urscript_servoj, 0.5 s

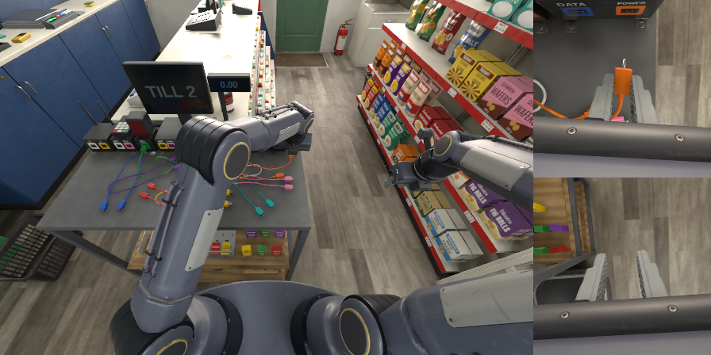R joints -3 1 -26 110 -13 43 -19, 415 -384 1010, 34 0 -94, 1 -100 0, 31. L joints -41 59 -14 63 -16 52 34, 596 -95 956, 33 -4 -94, -11 -99 0, 17. Torso joints 498. Base. Head 0 52. Camera 48 -2 1506, 62 0 -79, 0 -100 0
servoj([-0.0573, 0.0258, -0.4504, 1.9228, -0.2273, 0.7472, -0.3292]) # right
rq_move(183) # right
servoj([-0.7154, 1.0361, -0.2488, 1.1006, -0.2865, 0.9141, 0.5890]) # left
rq_move(216) # left
set_torso([0.498])
set_base([0.000, 0.000, 0.0000])
set_head([-0.0016, 0.9015])

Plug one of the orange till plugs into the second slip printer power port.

servoj([-0.0575, 0.0248, -0.4502, 1.9234, -0.2269, 0.7480, -0.3296]) # right
servoj([-0.7064, 1.1711, -0.2821, 0.9464, -0.2727, 0.9451, 0.6901]) # left
rq_move(255) # left
set_base([0.000, 0.000, -0.0002])
set_head([-0.0031, 0.8994])
